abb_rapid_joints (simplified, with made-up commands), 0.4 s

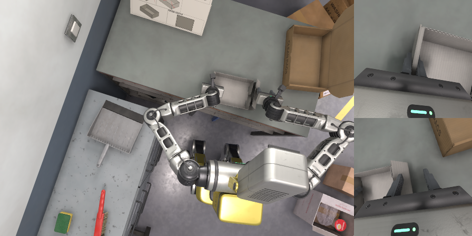R joints 95 39 -97 123 -125 86 92, 467 -129 113, 59 -7 -81, -10 -99 1, 53. L joints 62 41 -74 113 -139 81 64, 494 131 25, 53 -6 -85, -10 -100 0, 9. Torso joints 395. Base. Camera 197 297 1256, 7 0 -100, 11 -99 1
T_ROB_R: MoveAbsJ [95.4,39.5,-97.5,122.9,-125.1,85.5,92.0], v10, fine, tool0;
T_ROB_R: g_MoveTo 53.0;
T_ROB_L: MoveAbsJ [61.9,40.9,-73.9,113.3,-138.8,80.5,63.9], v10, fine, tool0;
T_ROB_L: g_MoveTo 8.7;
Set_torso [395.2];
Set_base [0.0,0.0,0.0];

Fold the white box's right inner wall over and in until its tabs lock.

T_ROB_R: MoveAbsJ [93.7,30.6,-97.9,117.7,-126.0,86.8,95.6], v150, fine, tool0;
T_ROB_R: g_MoveTo 53.1;
T_ROB_L: MoveAbsJ [61.3,41.2,-74.3,113.6,-140.5,79.8,64.5], v10, fine, tool0;
T_ROB_L: g_MoveTo 0.0;
Set_torso [394.0];
